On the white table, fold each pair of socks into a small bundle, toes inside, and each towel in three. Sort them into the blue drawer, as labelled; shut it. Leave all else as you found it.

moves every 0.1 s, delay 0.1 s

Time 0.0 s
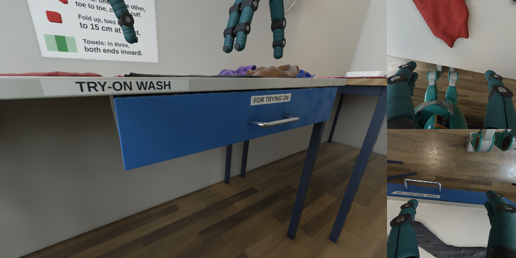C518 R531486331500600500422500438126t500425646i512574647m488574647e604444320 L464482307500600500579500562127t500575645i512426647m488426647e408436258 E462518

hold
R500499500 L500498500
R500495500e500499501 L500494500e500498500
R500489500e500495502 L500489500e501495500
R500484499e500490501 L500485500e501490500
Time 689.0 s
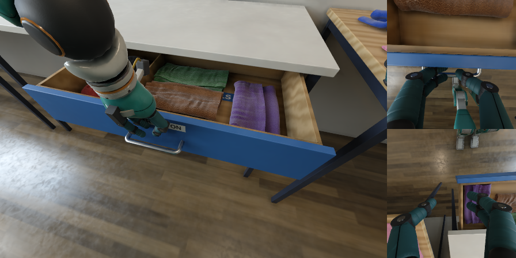C551 R575527289500600500404500529058t500462646i512537647m488537647e623455235 L478570307506598520596500472014t500516645i512485646m488485646e415468306 E517552

L508501527502501499500i500497502e508496502
L508501527503501499500
L509501527504501499500
L508501527504501499500
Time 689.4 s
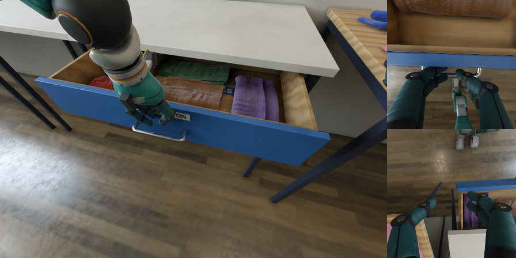C551 R575527289500600500404500529058t500462646i512537647m488537647e623455235 L481570317506597523596500472014t500516645i512485647m488485646e418467307 E517552

L508501527504500498500i500498501
L508500528505500498500
L508500527505501499500
L508500526505501499500
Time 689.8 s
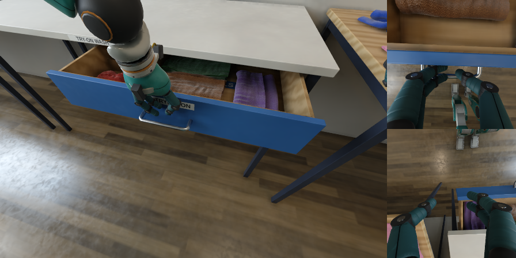C551 R575527289500600500404500529058t500462646i512537647m488537647e623455235 L483571325508596527596500472014t500516645i512485647m488485646e420468307 E517552

L508500526504501498500
L507500526504501498500
L507501525505501499500i500499501e508500502
L507501524505501499500
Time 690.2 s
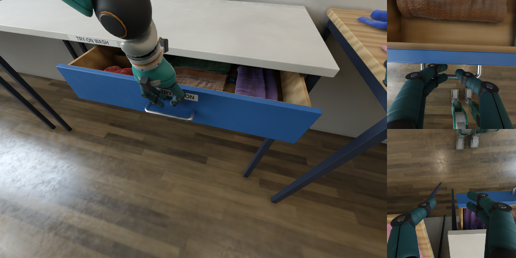C551 R575527289500600500404500529058t500462646i512537647m488537647e623455235 L486571333509594531596500472014t500516645i512485647m488485646e422469307 E517552

L508500524504501498500
L507500523504500498500i500499501
L507500522504500499500
L507500522504501499500
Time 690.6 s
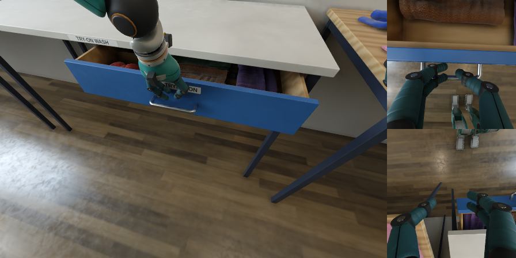C551 R575527289500600500404500529058t500462646i512537647m488537647e623455235 L488571340510593536596500472014t500516645i512485647m488485646e424470308 E517552

L507500521504501498500
L507500520505501498500
L506500519505501499500
L506500519505501499500
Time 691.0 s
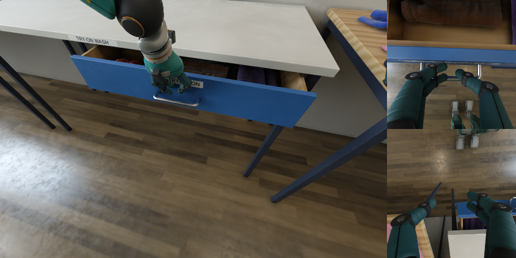C551 R575527289500600500404500529058t500462646i512537647m488537647e623455235 L490571346512591541596500472015t500516645i512484647m488485646e426472308 E517552

L506500518505501498500
L506500518505501498500i500500501
L506500517505501498500
L506499516505501498500i500501500
